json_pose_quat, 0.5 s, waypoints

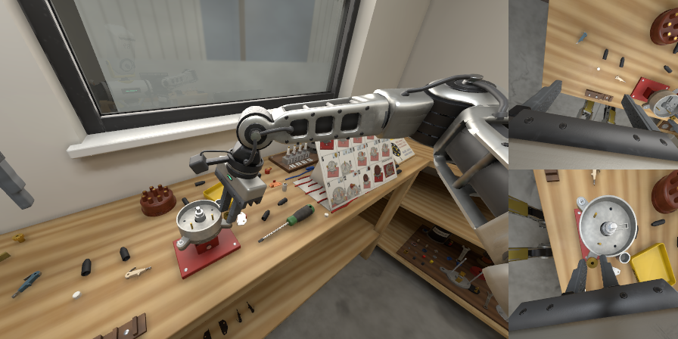R 416 -58 127, 10 28 -95, 93 31 19, 25. L 400 300 243, 0 -1 -100, 33 -94 1, 110. Base. Head -18 31. Camera 126 -28 413, 82 -26 -51, -31 -95 0
{"right": {"position": [0.416, -0.058, 0.127], "rotation": [0.039, -0.568, -0.809, -0.147], "gripper": 0.025}, "left": {"position": [0.400, 0.300, 0.243], "rotation": [0.003, 0.986, 0.167, 0.000], "gripper": 0.110}, "base": [0.000, 0.000, 0.000], "head": [-0.311, 0.540]}

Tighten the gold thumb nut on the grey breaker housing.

{"right": {"position": [0.416, -0.058, 0.128], "rotation": [0.047, -0.602, -0.783, -0.148], "gripper": 0.000}, "left": {"rotation": [0.002, 0.985, 0.171, 0.001]}}
